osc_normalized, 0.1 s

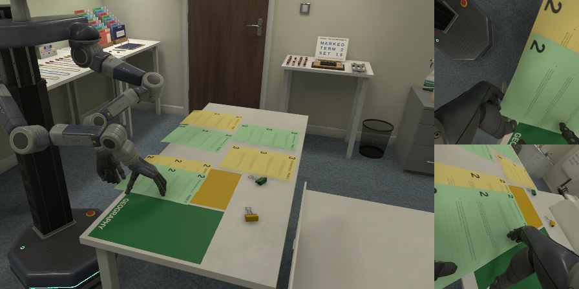R 602 74 781, -1 -15 -99, 50 85 -14, 96, tips 15 -12 123, 21 106 124, 4 106 125, -12 107 122, -28 104 102. L 480 62 774, 89 -9 -44, 44 -4 90, 25, tips 15 -19 125, 15 -74 126, 6 -44 75, -10 -40 66, -21 -39 60. Base. Camera 1457 -535 1490, -58 68 -45, 75 66 3

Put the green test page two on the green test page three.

[0.000, 0.000, 0.000, 0.000, 0.000, 0.000, -1.00, 0.000, 0.000, 0.000, 0.000, 0.000, 0.000, 0.000, 0.000, 0.000, 0.000, 0.000, 0.000, 0.000, 0.000, 0.000, 0.000, 0.012, 0.068, 0.000, 0.000, 0.000, 0.48, 0.000, 0.000, 0.000, 0.000, 0.000, 0.000, 0.000, 0.000, 0.000, 0.000, 0.000, 0.000, 0.000, 0.000, 0.000, 0.000, 0.000, 0.000]
